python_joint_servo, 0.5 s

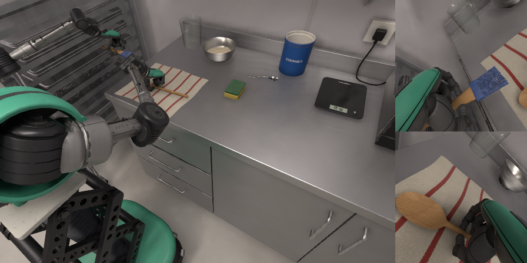R joints 56 4 -65 70 18 -73 58, 572 61 244, 0 -1 -100, 100 3 0, 1, tips 17 34 107, 19 55 107, 6 44 65, -10 42 57, -22 41 52. L joints 53 49 -44 93 47 -72 31, 592 271 362, 1 0 -100, -100 1 -1, 8, tips 18 -30 106, 18 -62 108, 6 -45 64, -10 -42 58, -21 -41 52. Torso joints 332. Base. Camera -8 -597 885, 53 40 -75, 54 -84 -7
right.servo_j([0.979, 0.077, -1.143, 1.228, 0.308, -1.282, 1.011])
right.gripper.move(0.001)
right.move_thumb(0.017, 0.034, 0.107)
right.move_index(0.019, 0.055, 0.107)
right.move_middle(0.006, 0.044, 0.065)
right.move_ring(-0.010, 0.042, 0.057)
right.move_little(-0.022, 0.041, 0.052)
left.servo_j([0.932, 0.855, -0.760, 1.630, 0.816, -1.265, 0.542])
left.gripper.move(0.008)
left.move_thumb(0.018, -0.030, 0.106)
left.move_index(0.018, -0.062, 0.108)
left.move_middle(0.006, -0.045, 0.064)
left.move_ring(-0.010, -0.042, 0.058)
left.move_little(-0.021, -0.041, 0.052)
torso.move(0.332)
base.move(0.000, 0.000, 0.000)

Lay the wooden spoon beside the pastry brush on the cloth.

right.servo_j([0.979, 0.078, -1.143, 1.229, 0.308, -1.283, 1.011])
right.gripper.move(0.006)
right.move_thumb(0.017, 0.030, 0.107)
right.move_index(0.019, 0.058, 0.107)
right.move_ring(-0.011, 0.042, 0.057)
right.move_little(-0.021, 0.040, 0.053)
left.gripper.move(0.000)
left.move_thumb(0.017, -0.038, 0.103)
left.move_index(0.019, -0.054, 0.104)
left.move_middle(0.006, -0.045, 0.063)
left.move_ring(-0.010, -0.043, 0.056)
left.move_little(-0.021, -0.042, 0.051)
